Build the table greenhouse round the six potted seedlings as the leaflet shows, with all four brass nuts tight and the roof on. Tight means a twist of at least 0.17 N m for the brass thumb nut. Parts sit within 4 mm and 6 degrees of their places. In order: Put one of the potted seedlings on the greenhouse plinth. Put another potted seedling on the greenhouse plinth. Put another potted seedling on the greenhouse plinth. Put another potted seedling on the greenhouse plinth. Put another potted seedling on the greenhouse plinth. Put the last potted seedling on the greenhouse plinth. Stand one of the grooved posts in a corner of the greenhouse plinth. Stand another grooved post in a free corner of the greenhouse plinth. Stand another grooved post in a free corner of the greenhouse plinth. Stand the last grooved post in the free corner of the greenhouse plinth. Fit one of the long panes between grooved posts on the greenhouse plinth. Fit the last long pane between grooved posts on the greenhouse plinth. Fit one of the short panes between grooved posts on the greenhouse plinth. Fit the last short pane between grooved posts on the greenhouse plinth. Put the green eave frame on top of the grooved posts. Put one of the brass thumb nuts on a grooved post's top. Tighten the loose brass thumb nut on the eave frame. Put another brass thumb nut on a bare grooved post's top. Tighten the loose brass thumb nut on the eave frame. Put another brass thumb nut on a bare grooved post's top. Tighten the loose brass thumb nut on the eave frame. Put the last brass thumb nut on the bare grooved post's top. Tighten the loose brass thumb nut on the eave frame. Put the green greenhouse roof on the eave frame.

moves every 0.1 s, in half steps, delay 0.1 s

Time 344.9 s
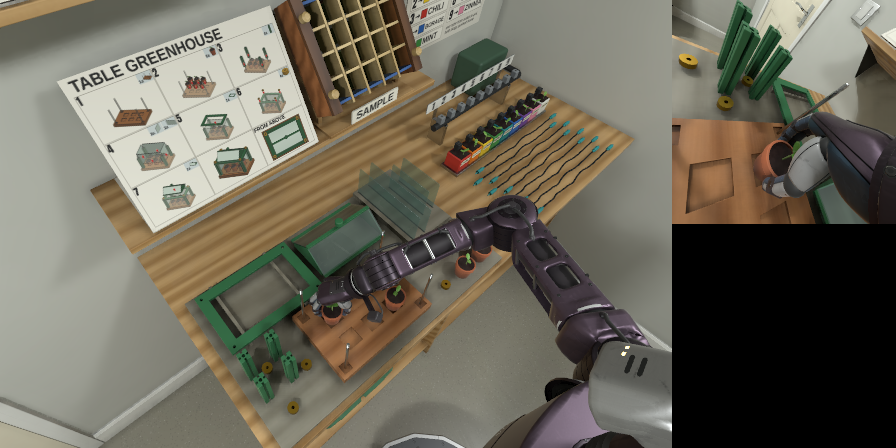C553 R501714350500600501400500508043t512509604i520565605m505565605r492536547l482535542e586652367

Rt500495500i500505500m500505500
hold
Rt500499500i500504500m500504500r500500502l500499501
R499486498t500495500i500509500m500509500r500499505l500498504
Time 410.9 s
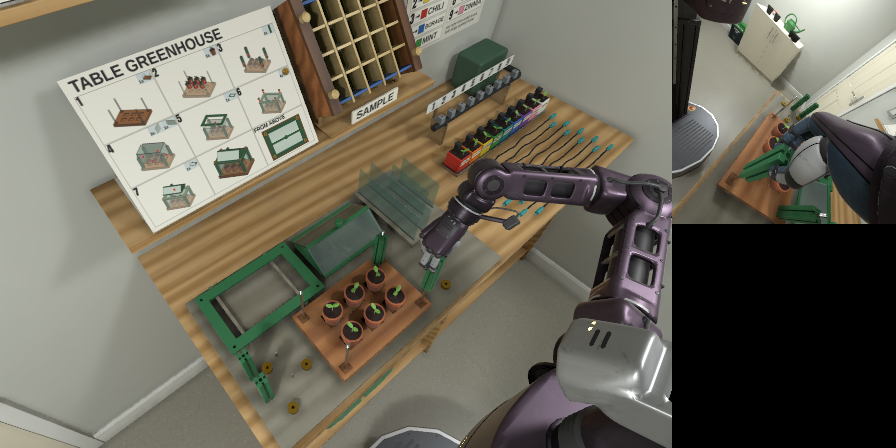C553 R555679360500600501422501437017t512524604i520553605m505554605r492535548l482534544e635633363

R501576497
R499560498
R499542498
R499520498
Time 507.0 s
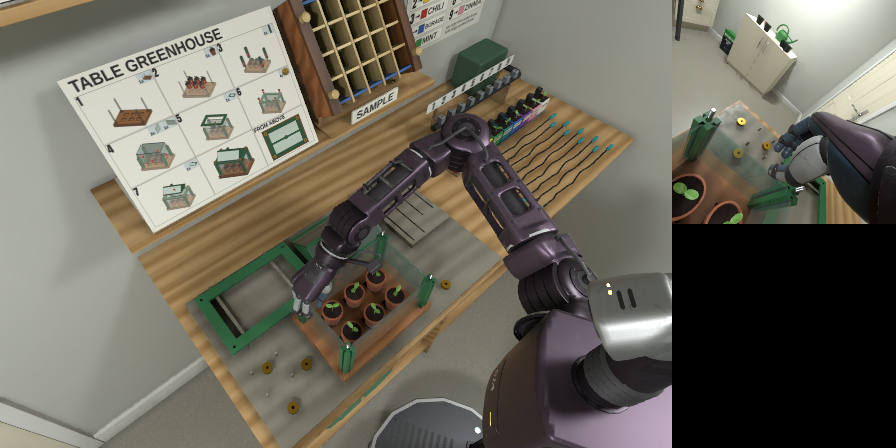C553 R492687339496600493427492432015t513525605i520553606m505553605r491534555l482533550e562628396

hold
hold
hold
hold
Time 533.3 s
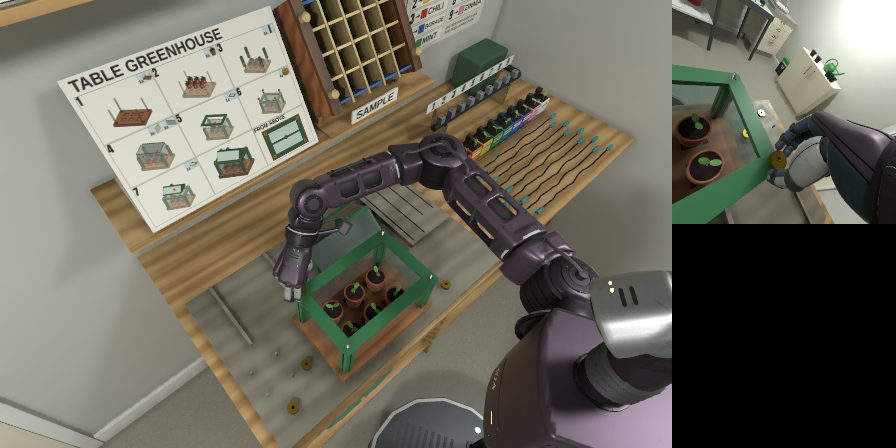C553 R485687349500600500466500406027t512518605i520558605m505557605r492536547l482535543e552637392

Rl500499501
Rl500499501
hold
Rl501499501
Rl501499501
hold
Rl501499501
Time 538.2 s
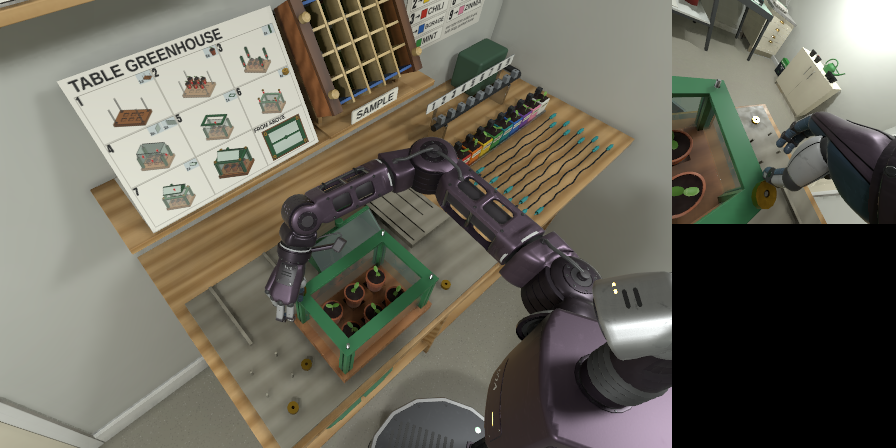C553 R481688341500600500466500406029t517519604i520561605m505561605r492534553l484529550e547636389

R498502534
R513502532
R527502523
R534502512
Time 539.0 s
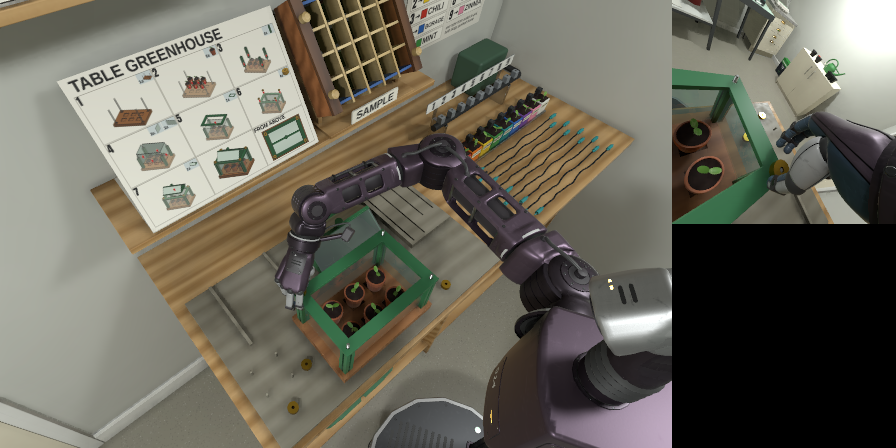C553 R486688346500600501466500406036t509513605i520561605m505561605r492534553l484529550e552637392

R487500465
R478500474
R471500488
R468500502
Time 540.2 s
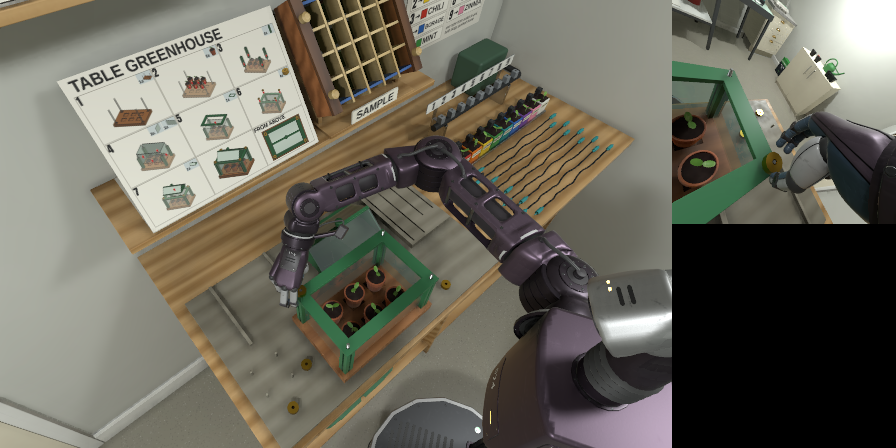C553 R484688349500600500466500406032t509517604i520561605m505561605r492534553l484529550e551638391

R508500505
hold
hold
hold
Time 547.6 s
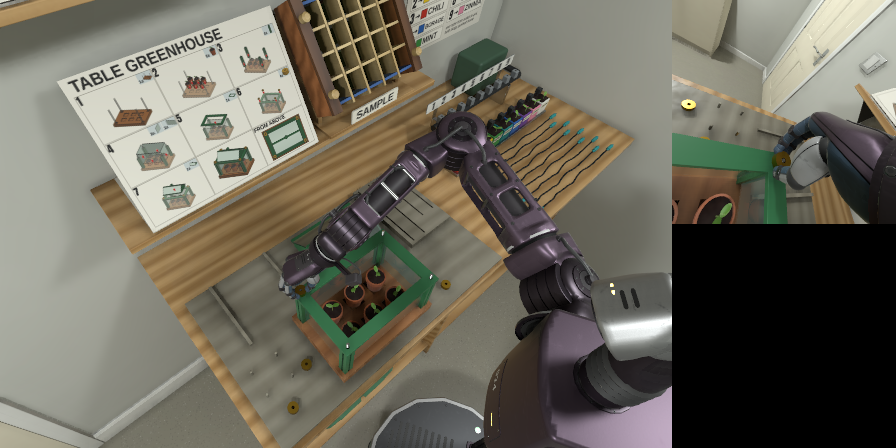C553 R485689349500600500401500484014t507526603i519550605m506555605r492536547l482535543e559625393

R499496503501544502500
R499498503503522501500
R501498502502508499500t512528488i499490496m497482492
hold
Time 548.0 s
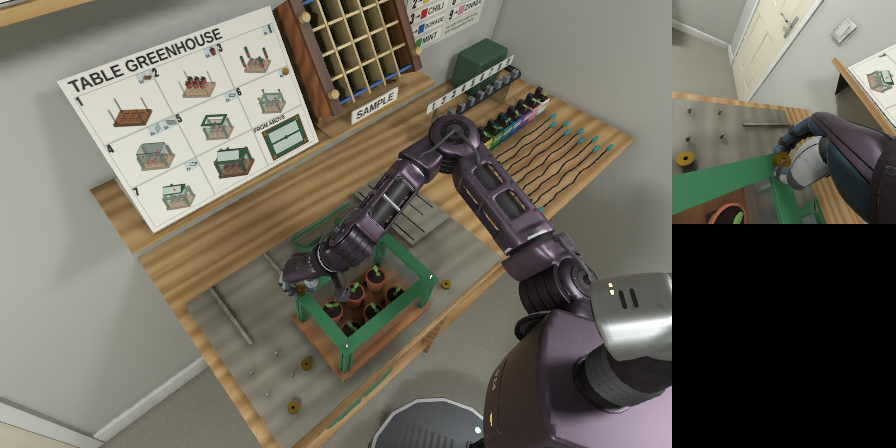C553 R485689349500600500401500513013t507526603i519549604m508555605r492536547l482535543e555626392

Rt513528487m497482491
R501498502500508500500
R501498502500532500500e482492487
R501498502502556499500
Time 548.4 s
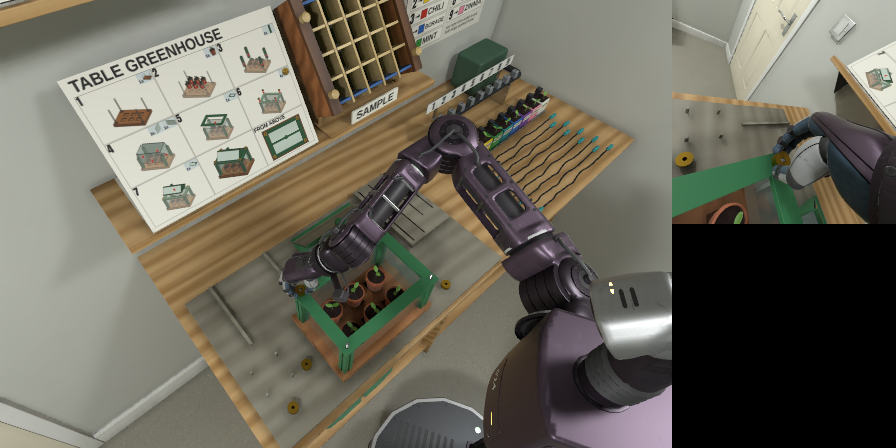C553 R485689349500600500401500515013t509526604i521549604m507555605r492536547l482535543e555626392

R500498500502570499500t512528487i497490496m497481491e455472463
R503498501502564499500e455462455
R504498502502540499500
R503500498500490500500e508508509
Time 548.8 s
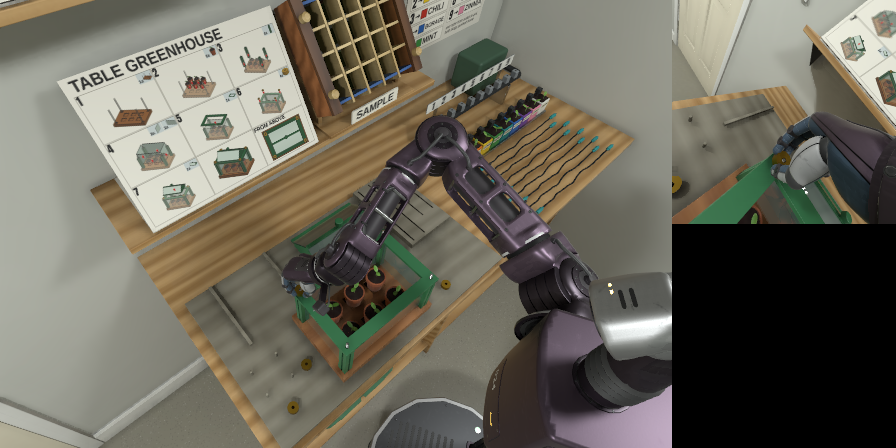C553 R484688349500600500415500552013t511526604i520549604m504556606r492536547l482535543e547621385

Rt504521490m501480490
R511498498t496511495i498489496m502485493
hold
hold
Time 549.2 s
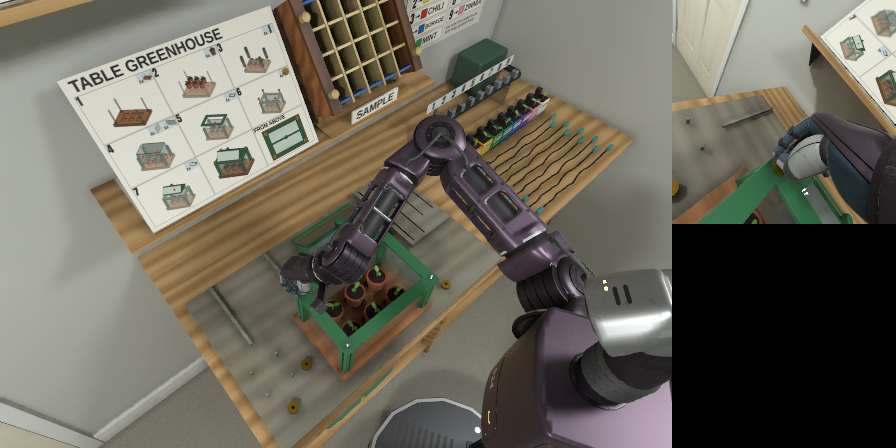C553 R483689349499600499413500548000t521542598i519547604m502551604r492536547l482535543e548622386

R510490496t497511494i499487494m499485493
R510482496t495504498i499492496m499490495r500499501l500500501
R510474496t493489504i501504500m500501499r500497503l501498502
R510472496t491476506i501512501m501510500r500498507l501498505
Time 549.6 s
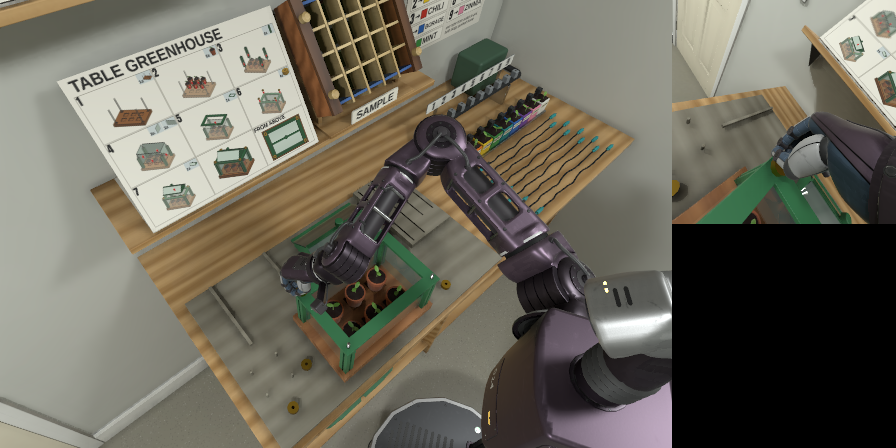C553 R483688349500600500413500549000t521542599i520547605m504551605r492536547l482535543e548621386

R506478494t494475505i501513501m500513501r500499505l500499506
R500488496i500511500m500510501l500500504
Ri500505500r500500502l500500502
R499498498i500502500l500500501
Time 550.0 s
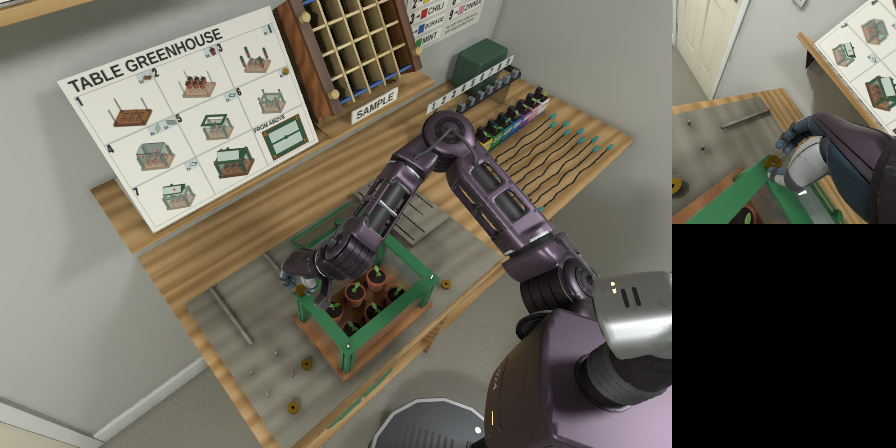C553 R485683349500600500413500549029t513519604i520560605m505561605r492534553l482533549e549619386

Rr500500502
hold
hold
R501498497500486500500
R503498498500472500500
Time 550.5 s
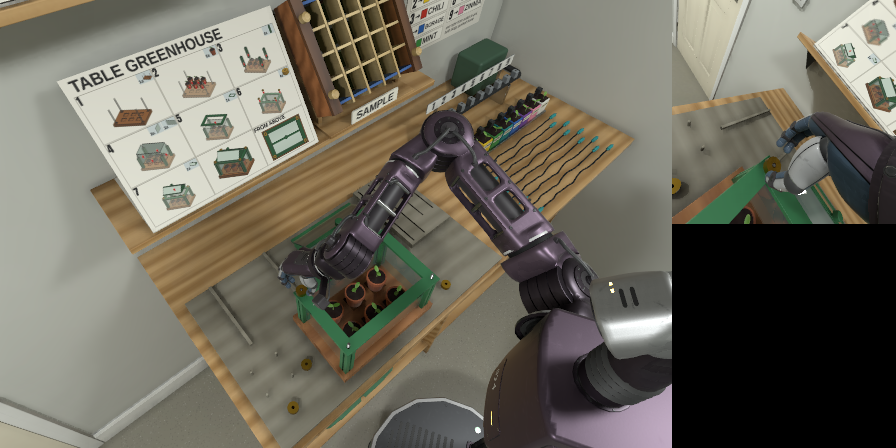C553 R484683349500600500413500549033t513516604i520562605m505562605r492534555l482533550e549619386

R503500498500456500500
R504500500500446500500e533506522
R503498498500442500500
R503498498500440500500
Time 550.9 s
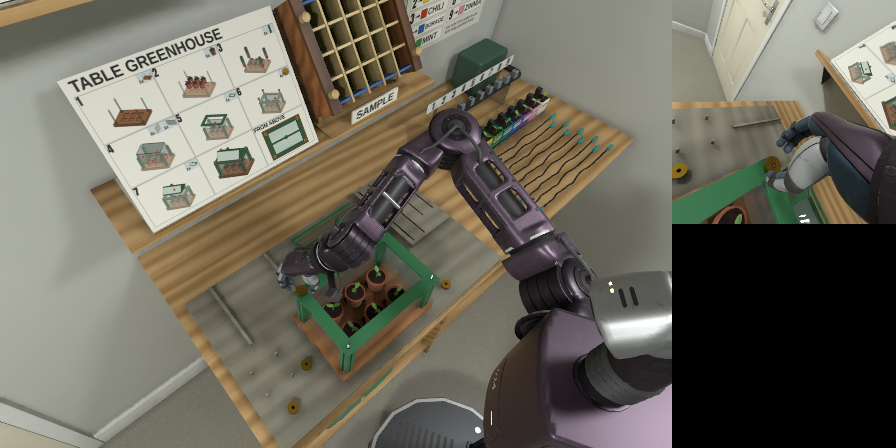C553 R485683349500600500403501523033t513516604i520562605m505562605r492534555l482533550e554621390

R503498498500440500500
R504500500500440500500
R503500498500440500500
R503500498500440500500
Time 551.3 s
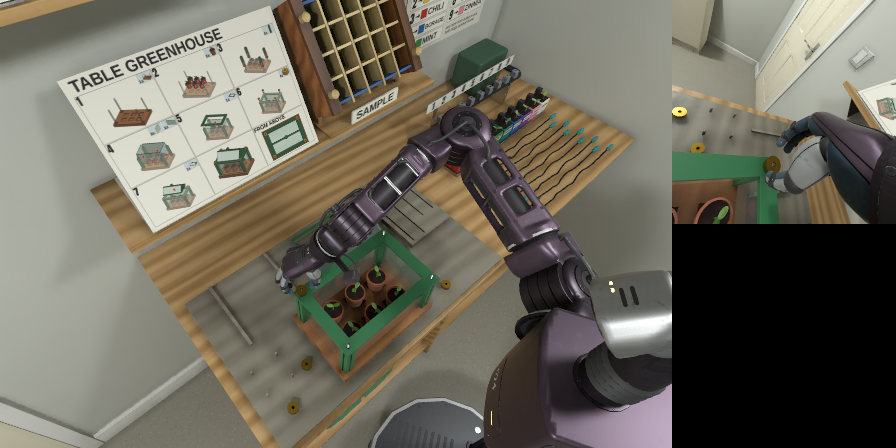C553 R485683349501600500402501482033t513516604i520562605m505562605r492534555l482533550e560622393

R502498499500440500500
R502498499500442500500
R503498498501446502500e494520502
R503500498500452500500
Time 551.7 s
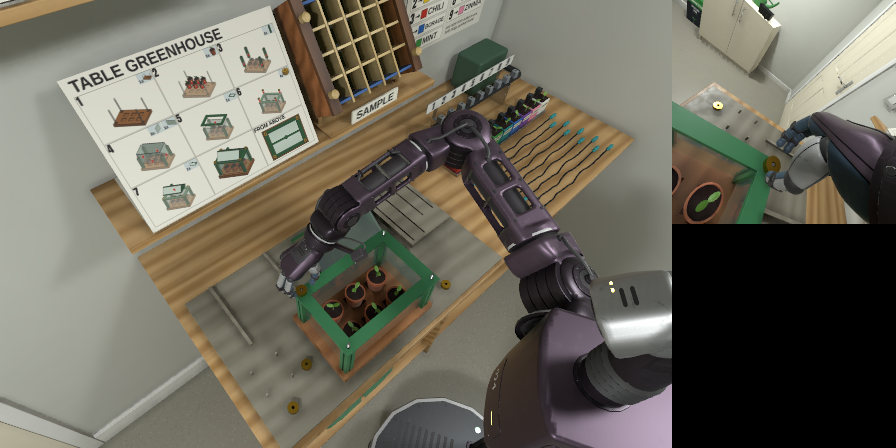C553 R486683349501600500414501449033t513516604i520562605m505562605r492534555l482533550e561626395

R502500496500464500500
R502498496500476500500
hold
hold
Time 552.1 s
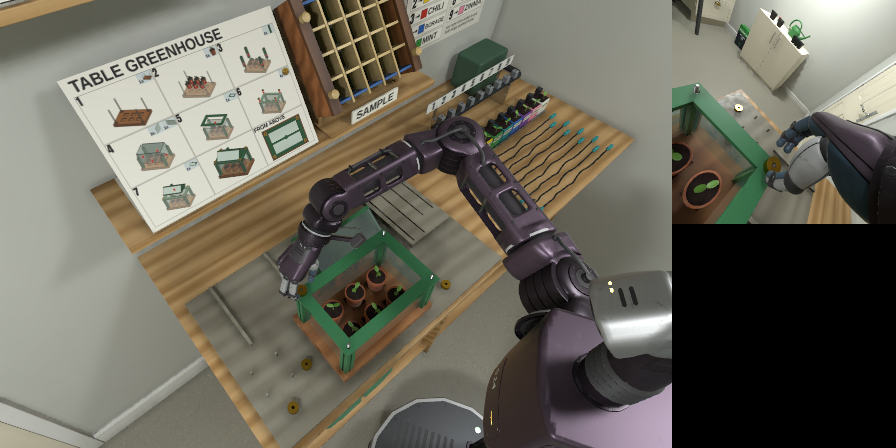C553 R486683349501600500434501425033t513516604i520562605m505562605r492534555l482533550e559629395

R501500497
hold
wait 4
R498512501
R498526504501500502500
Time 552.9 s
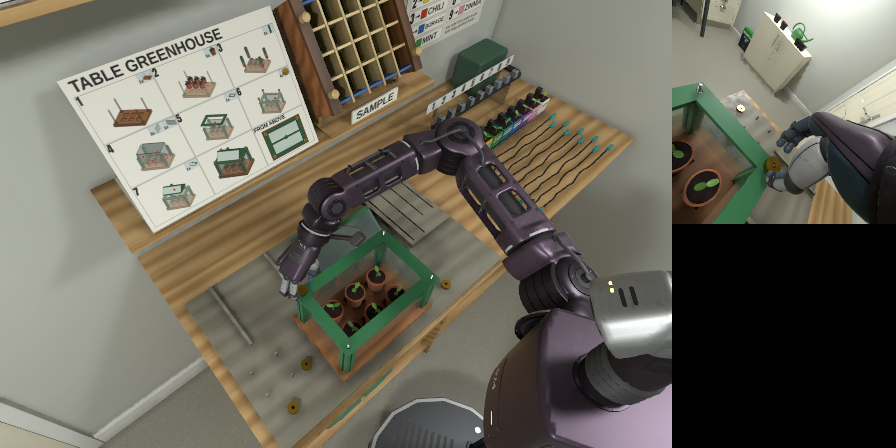C553 R486683349501600500435501424033t513516604i520562605m505562605r492534555l482533550e559629394

R497528502
R500522500
hold
hold
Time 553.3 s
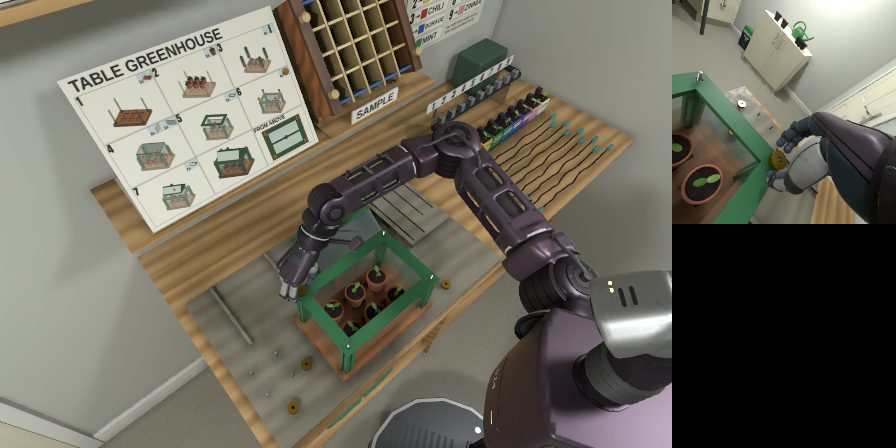C553 R485688350500600500435501424033t513516604i520562605m505562605r492534555l482533550e558632395

R501500497
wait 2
Rt500505500i500495500m500495500
hold
Ri500495500m500495500
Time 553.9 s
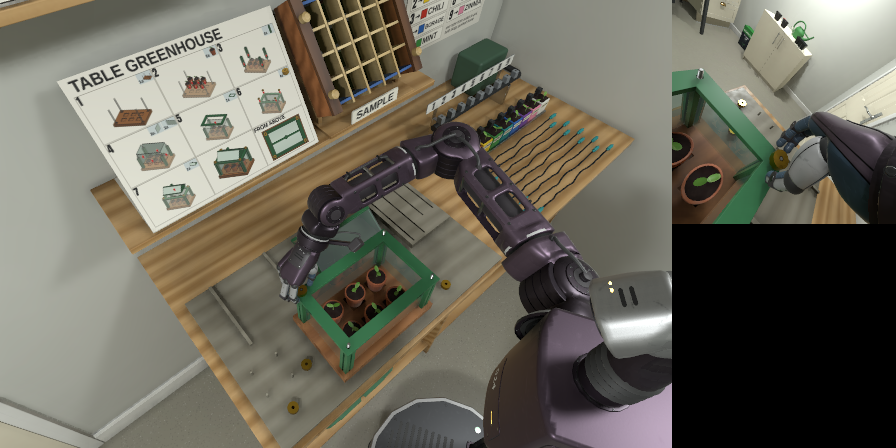C553 R485688350500600501435501424031t513517604i520561605m505561605r492534555l482533550e558632395

Rt500503500i500495500m500495500
Rt500503500i500495500m500495500
Rt500503500i500495500m500495500
Rt500504500i500499500m500501500
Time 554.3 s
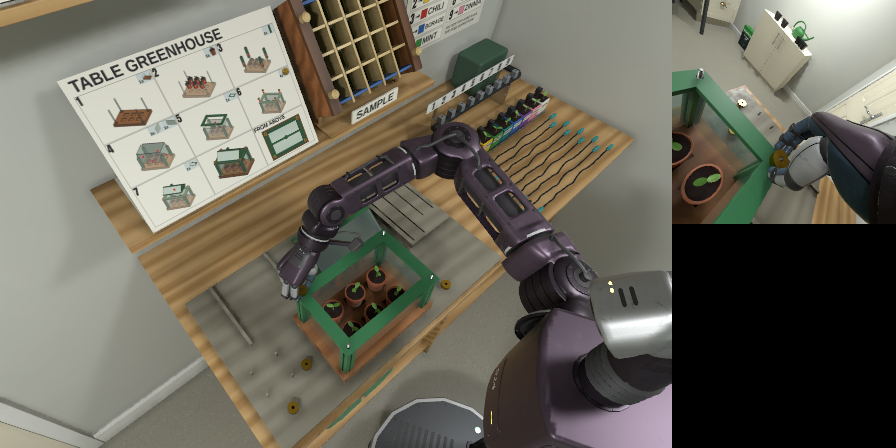C553 R485688350500600501435500424021t513522604i520555605m505555605r492534555l482533550e558632395

Rt501510498i499495499m500495498r500500499
Rt502521493i498489496m499489495r500500498l500500498
Rt503529488i497484494m499484493r500500497l501500498
hold
Rt504528488i498483494m499484493r500500498l501501498
Rr500500498
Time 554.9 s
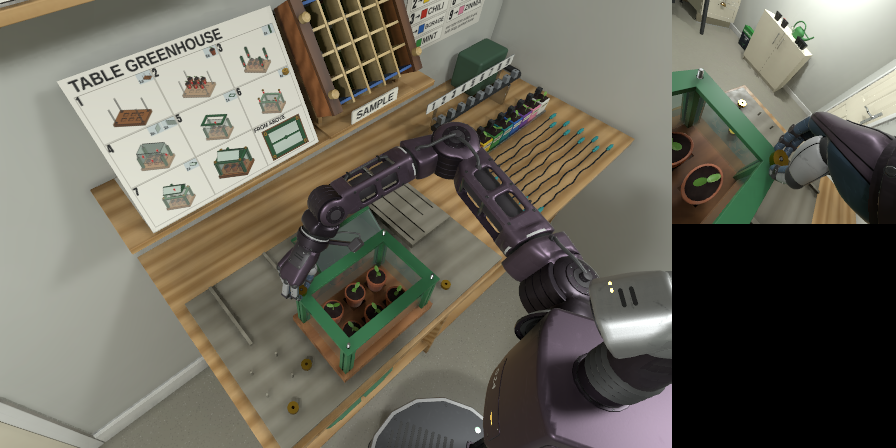C553 R485689350500600501435501424016t512525604i519553605m505553605r492534553l482533548e558632395

Rt504528487m500485493r500500498l500500498
R501498497500502500500
Rt505528487i496486494r500500498l500500498
Rt504525490i496488495m499486494r500500498
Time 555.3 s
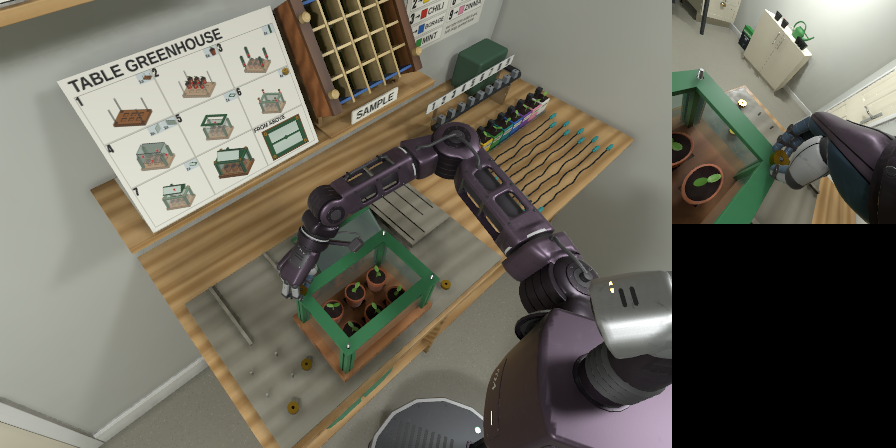C553 R485689350500600500435500424014t512525604i522551605m505553605r492534551l482534546e558632395

R502498499500504500500t504520492i496490496m499489495r500500498l500500498
R502498499500528500500t504522492m500488495r499501498l500501498
R500500500503556501500t505525490i497487495m500487494e511460498
R499498498501572502500t506528488i497485494m500485493
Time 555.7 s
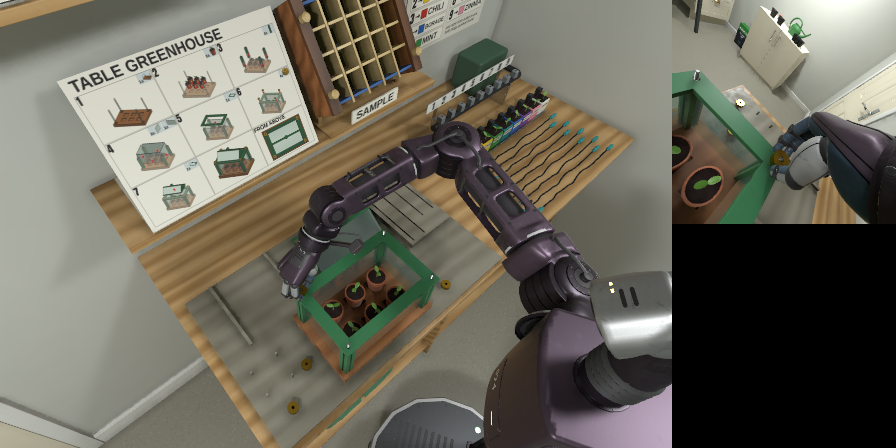C553 R486689350501600500430501429016t511525604i520552605m505554605r492534548l482534544e559631395

R501498497500576500500t507529487m499484492r500501499
R500500500500576500500m499483492
R498498501501570502500t507528488r500501500
R498498504501548502500
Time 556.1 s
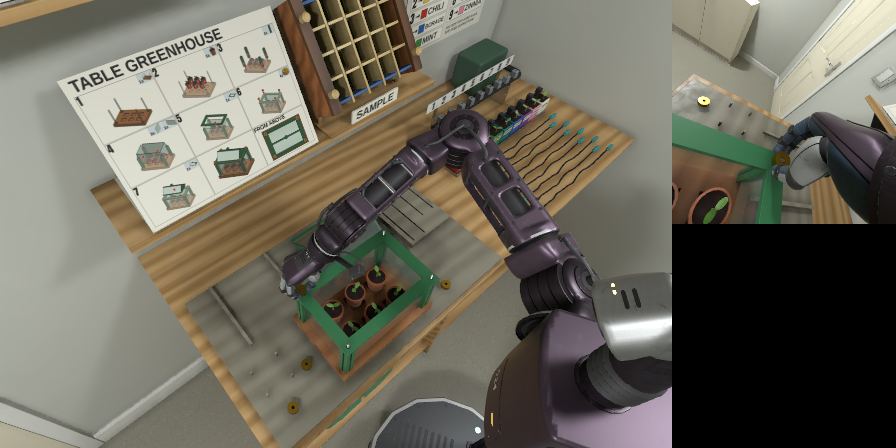C553 R486689349501600500404501471014t509526603i520549604m506555606r492535547l482535543e559624393

Rt512527488i498490496m498480491r500501500
hold
R500500500500500500500t514528487m498480490
hold
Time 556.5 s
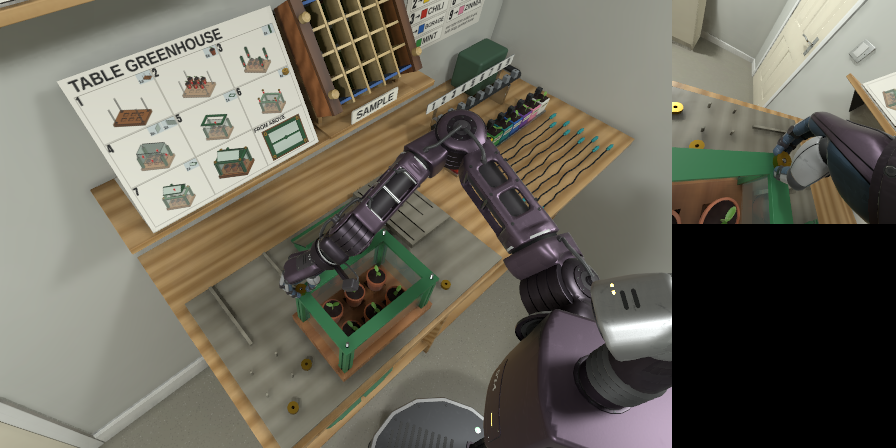C553 R485689349500600500400500491013t507526603i519547604m506556606r492536547l482535543e558624393

hold
Rt515528487
hold
Rt512522492i499494497m499484493
R501498502t503508498i500498499m499494498
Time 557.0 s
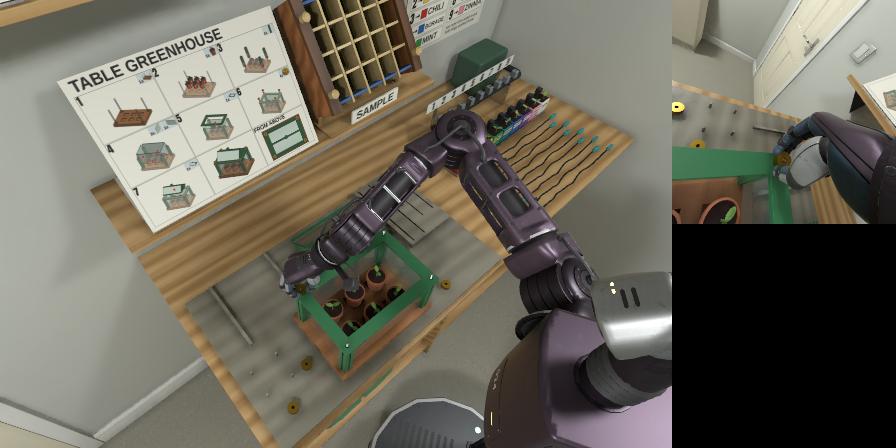C553 R485689349500600500400500490013t508526603i519547604m506556606r492536547l482535543e558624393

Rt491487504i501504501m500503501
R507496500t491481505i500505501m500507501
Rt491482504i500506501m501507501
Rt490476502i500512501m500509499r500500503l500500502
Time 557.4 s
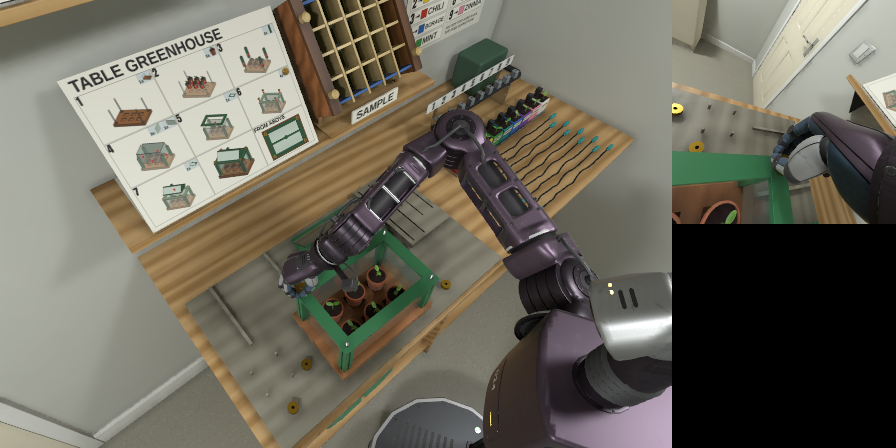C553 R485688349500600500400500491004t518535601i520548604m505556606r492536547l482535543e558623393

R501500502t494482500i500512501m500505499r500499503l500499503
Rt500493500r500498506l500498505
Rt503500501l500499503
R501494497t503503501i500502500r500500503l500500503
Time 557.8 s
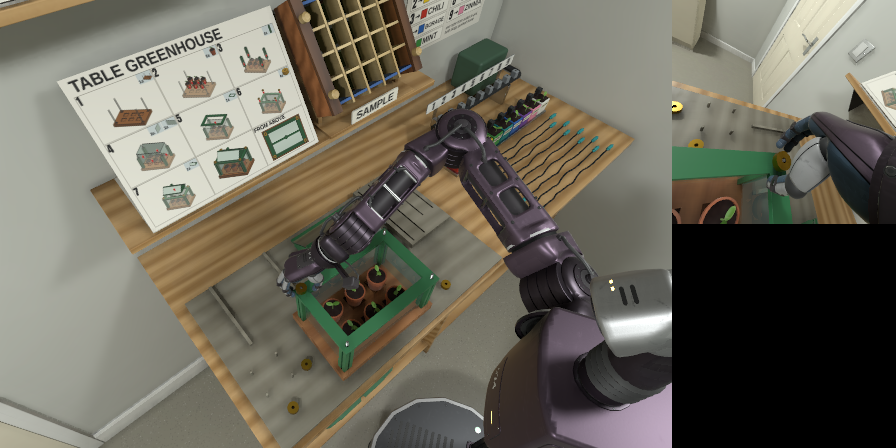C553 R486688350500600500400500491038t509512604i519561605m506564605r492535551l482534546e558623393

R502480499r500500502l500500501
R502468499r500500502l500500501
R502462499l500500501
R502466499
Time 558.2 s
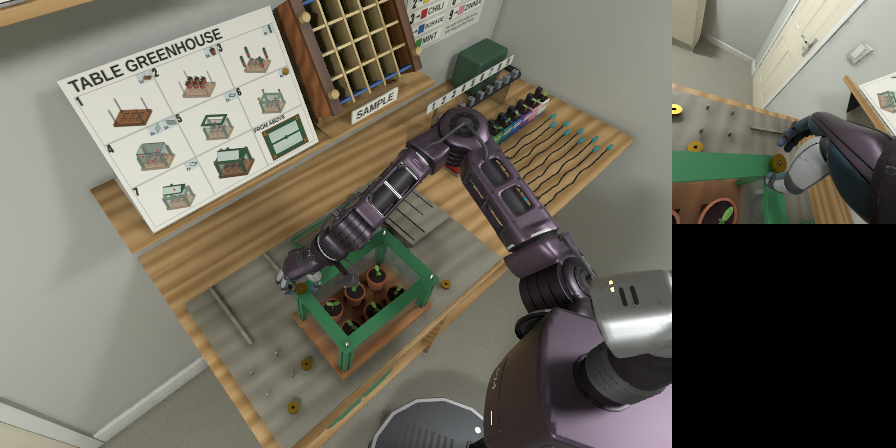C553 R485685350500600500400500491036t512515604i519563605m506564605r492534554l482533548e559622393

R502480499500502500500l501500501
hold
hold
hold
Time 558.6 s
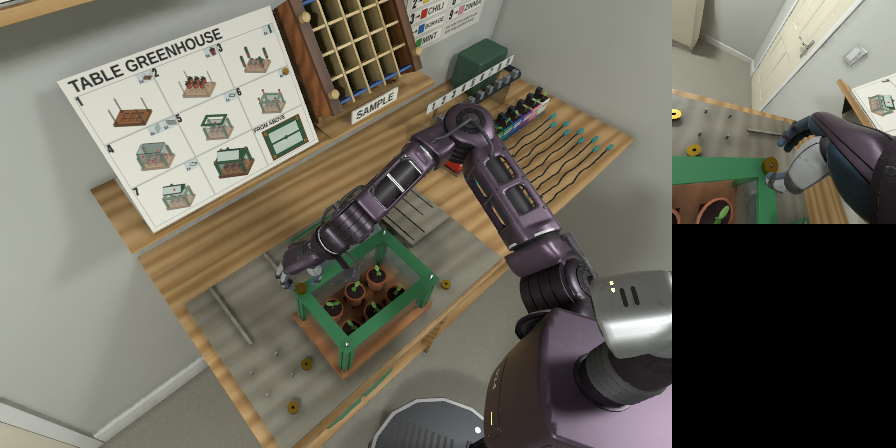C553 R486681350500600500400500492036t512515604i519563605m506564605r492534555l482533550e560620393

B494498500
B482494499
B468490498
B456487496
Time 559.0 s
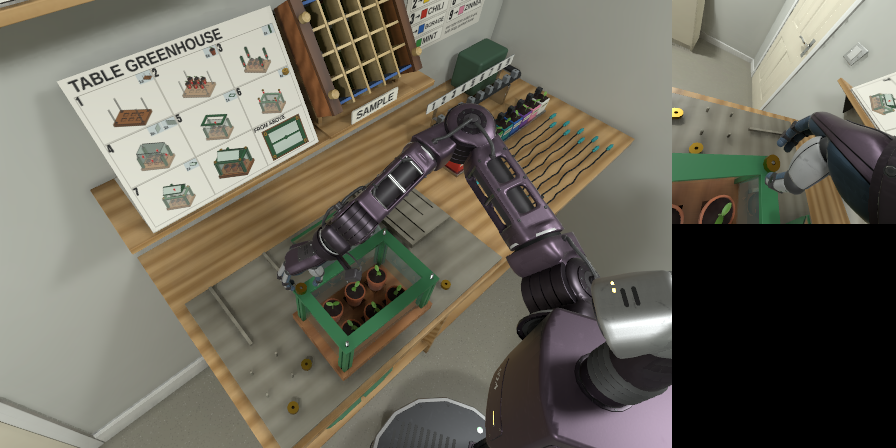C553 R488681350501600500400501492036t512515604i520563605m506564605r492534555l482533550e564620393

B449485496
B447484496
B449484496
B455486497
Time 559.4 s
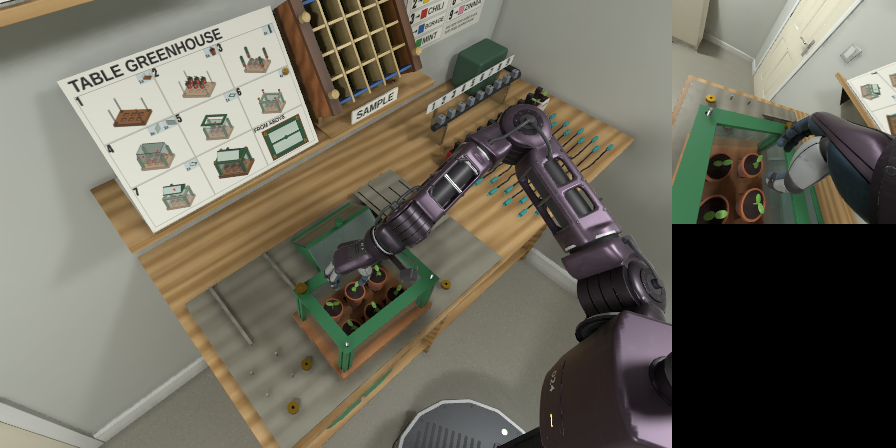C553 R513680350500600500400500493036t512515604i520563605m506564605r492534555l482533550e587620392

B465489498
B478493498
hold
hold
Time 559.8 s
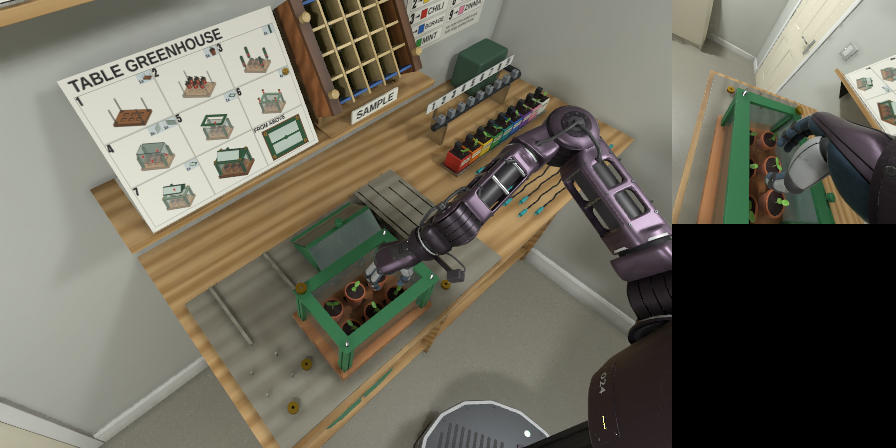C553 R531680350500600500400500494036t512515604i520563605m506564605r492534555l482533550e604620391

hold
hold
hold
hold
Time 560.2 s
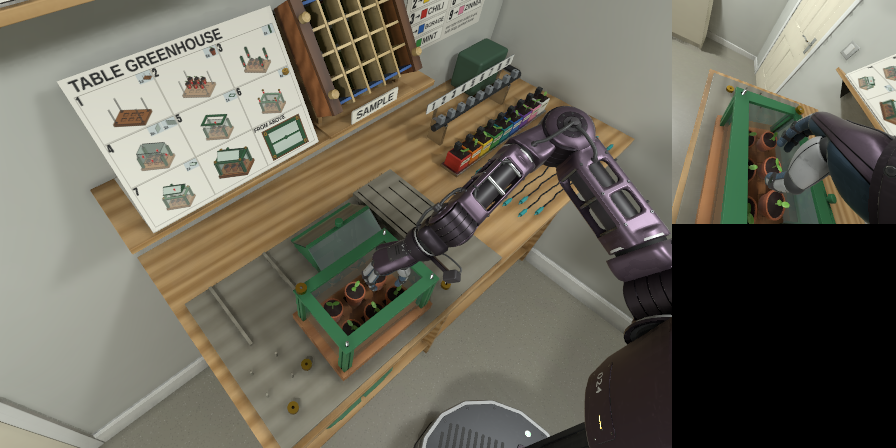C553 R529681350501600500400501494036t512515604i520563605m506564605r492534555l482533550e604620391

hold
hold
R483500480t501497500i500503500m500503500
R464500459500498500500
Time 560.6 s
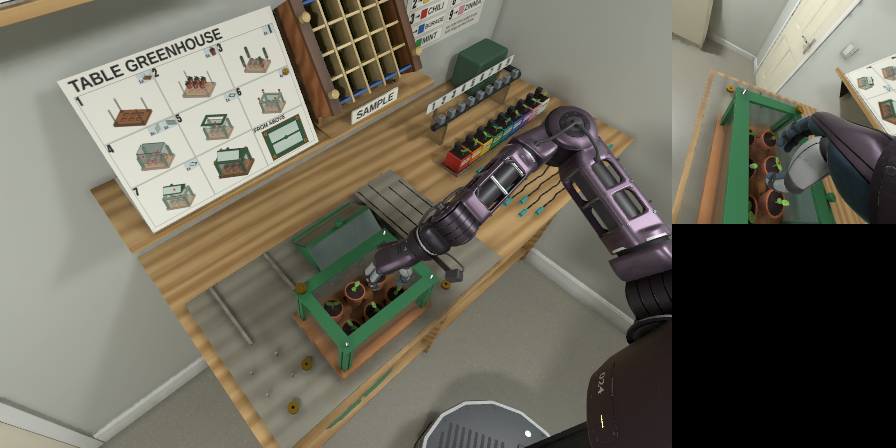C553 R529681350500600500400500494036t512515604i520563605m506564605r492534555l482533550e605620391

R443500437500496500500
R429500422500496500500t500499500
R423498416500496500500e415494433
R422500415501496502500e418496427
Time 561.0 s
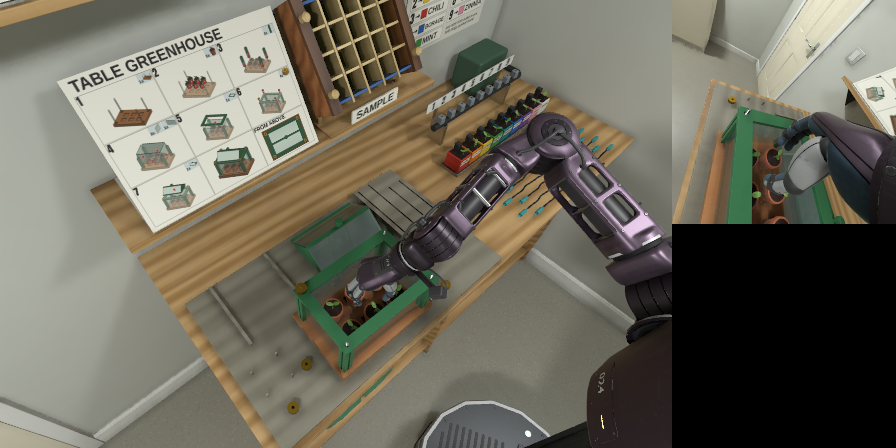C553 R519681340501600500400501492041t513512604i520566605m506566605r492534555l482533550e592619384

R422500415501496502500e423502424
R422502415501494502500e428512420
R423508416e433520417
R425518420499496503500e439528416
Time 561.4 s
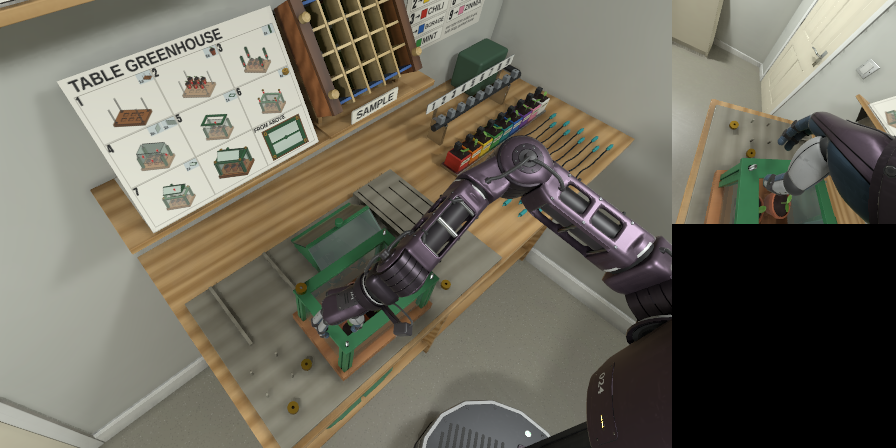C553 R503681323501600501401501489041t513512604i520566605m506566605r492534555l482533550e575620369

R429534422499496503500
R435550428499496503500
R445570440
R457588454501498502500
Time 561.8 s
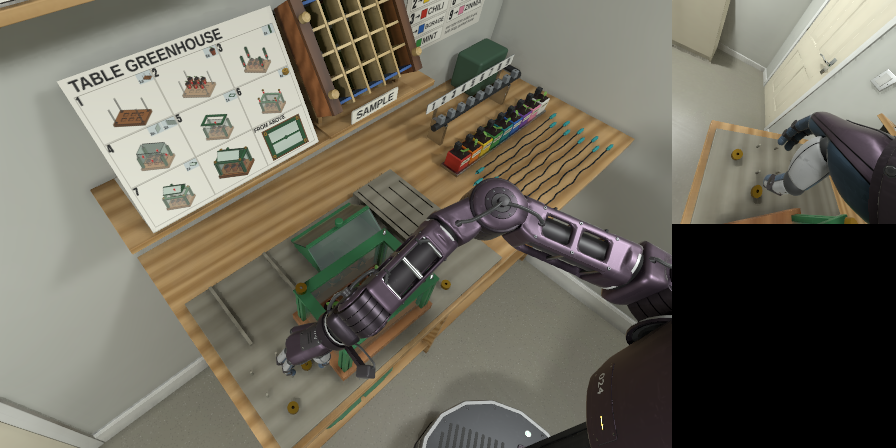C553 R488688308501600500401501486041t513512604i520566605m506566605r492534555l482533550e564628351

R471602469501498502500e480590451
R483606480e493602467
R492596491e500598478
R499578498e506580487
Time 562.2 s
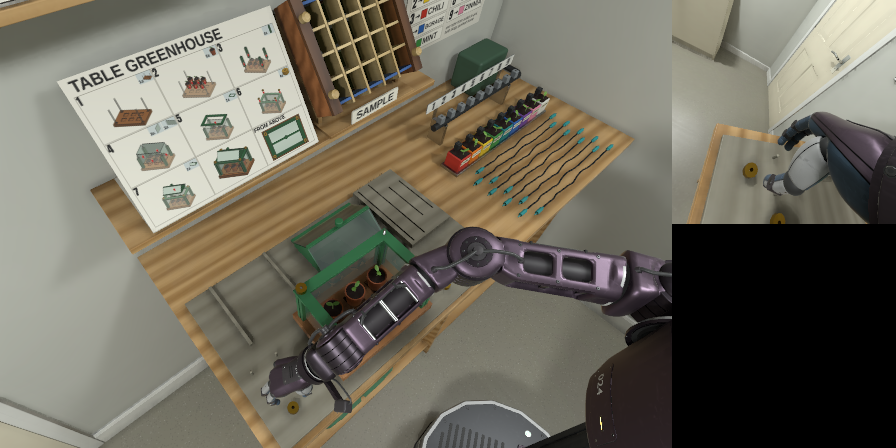C553 R481706301501600500401501485041t513512604i520566605m506566605r492534555l482533550e559645341

R501552502e507554493
R503528501e505530497
R502512499
hold
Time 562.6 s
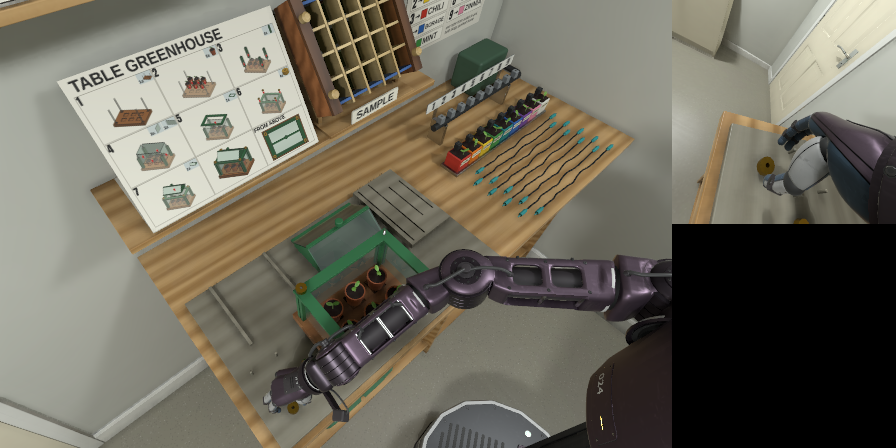C553 R481718301501600500401501485041t513512604i520566605m506566605r492534555l482533550e560657338

hold
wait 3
R503498501
hold
hold
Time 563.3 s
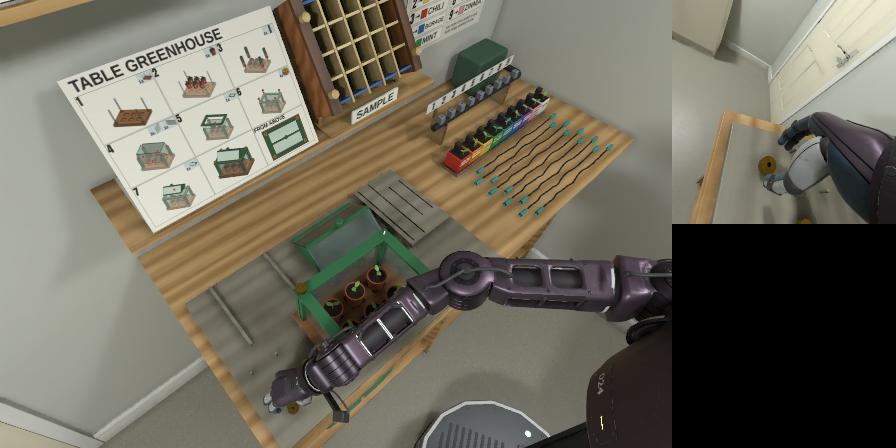C553 R481719301500600500401500485041t513512604i520566605m506566605r492534555l482533550e560657338

hold
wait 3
R503508498t500505500i500495500m500495500
R505518497
R505524497t500505500m500495500e508528497
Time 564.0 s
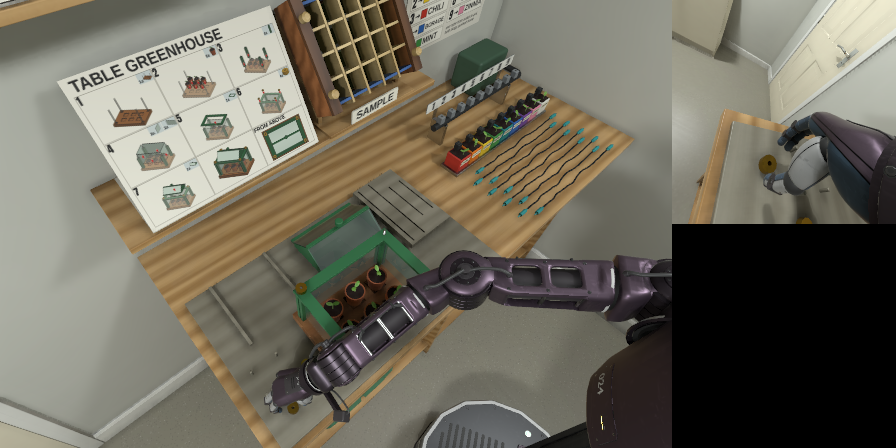C553 R481719301500600500401500485040t513513605i520565605m506566605r492534555l482533550e560658339

R503524498t500504500i500496500m500495500
R502520499t500504500i500496500m500495500
R502514499t500504500i500496500m500495500
R502508499t500504500i500496500m500495500
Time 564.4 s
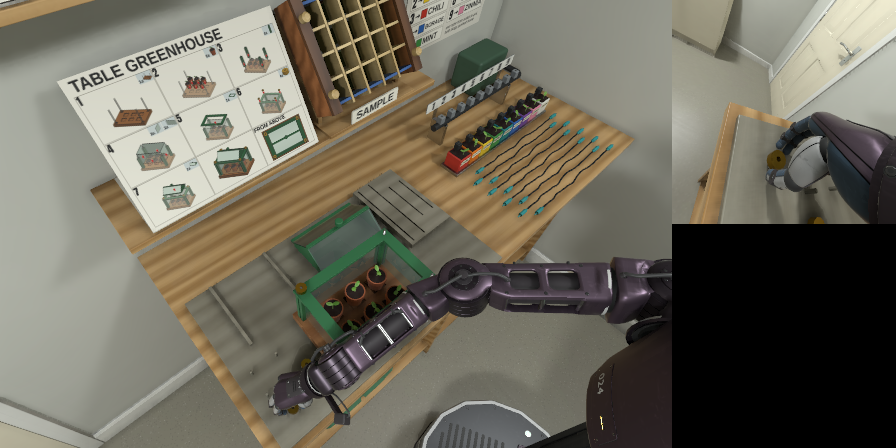C553 R482724301500600500401501485028t513519605i520559605m506559605r492534555l482533550e561662337

Rt500505500i500496500m500495500
Rt500505500i500496500m500495500
Rt500502500i500496500m499500500
Rt500504499i500499500m499498499
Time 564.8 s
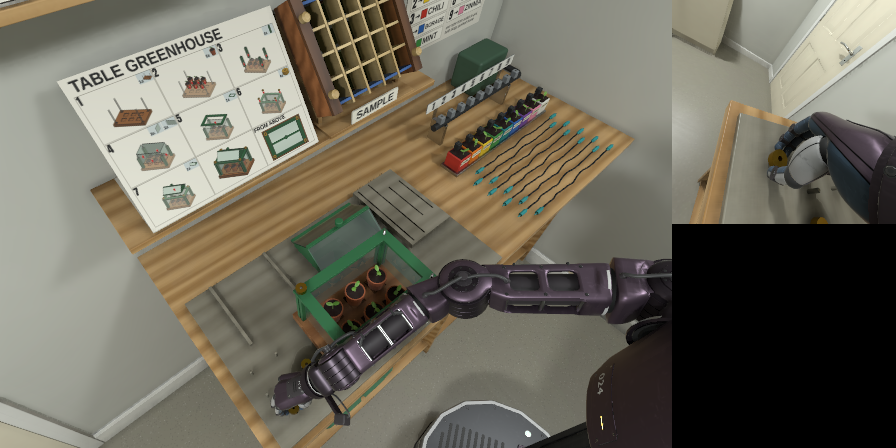C553 R482725301500600500401500485019t513522605i520555605m506554606r492534555l482533550e561663337

Rt500510497i500497499m499496498r500500498l500500499
Rt501514496i499495498m500494498l500500498
Rt501510497i499495498m500495498r500500497
Ri499494498m500494498l501500498
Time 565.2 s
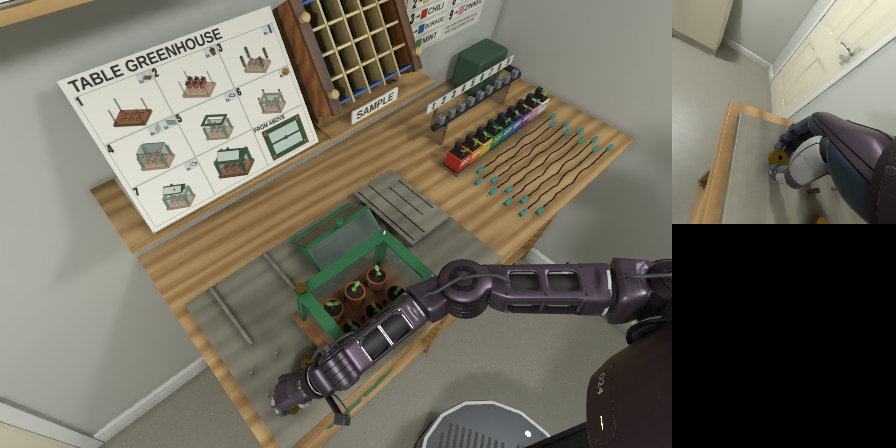C553 R482725301500600500401500485017t513525604i520555605m505553605r492534554l482533548e561663337

Rr500500498l501500498
Rt501510498r500500498
Rr500500498l500500498
hold
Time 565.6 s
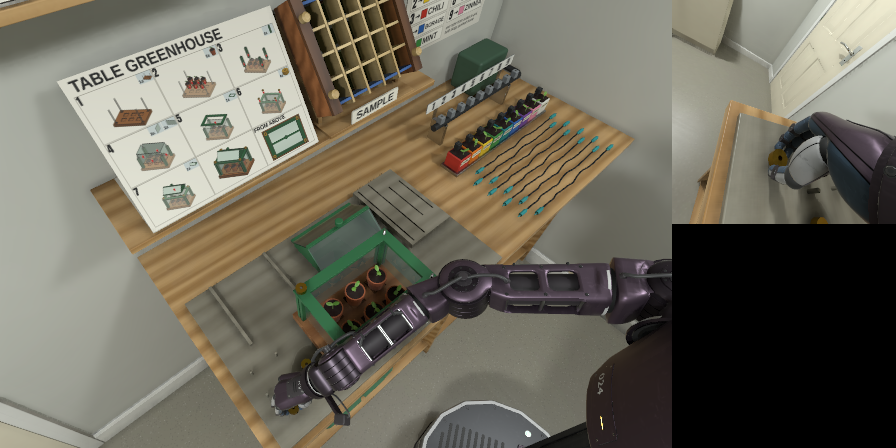C553 R482725301500600500401500485017t513524604i520554605m505552605r492534551l483533546e561663337

Rt501511497r500500498l500500498
R502496499t501512496r500500498
R502482499i499494498
R502466499r500501498l500501499
